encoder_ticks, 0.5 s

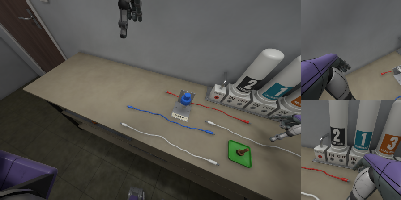R joints 12 56 11 88 77 -51 10, 464 -447 123, 12 44 -89, 96 -27 0, 72, tips 15 -12 123, 15 105 124, 6 44 75, -10 40 66. L joints 133 51 -81 116 82 -93 65, 463 151 471, 0 0 -100, -100 0 0, 96, tips 15 12 123, 21 -106 124, 4 -106 125, -13 -107 122. Torso joints 485. Base. Head 14 52. Camera 134 16 589, 59 15 -79, 24 -97 0
2182,2684,2173,3051,2927,1471,2159,72,15,-12,123,15,105,124,6,44,75,-10,40,66,3563,2625,1126,3371,2986,993,2787,96,15,12,123,21,-106,124,4,-106,125,-13,-107,122,485,0,0,2048,2206,2641

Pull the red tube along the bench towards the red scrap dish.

2187,2683,2171,3045,2929,1471,2154,72,15,-12,123,15,106,124,6,44,75,-10,40,66,3563,2620,1125,3367,2984,993,2786,96,15,12,123,21,-106,124,4,-106,125,-13,-107,122,485,13,-9,2066,2205,2639
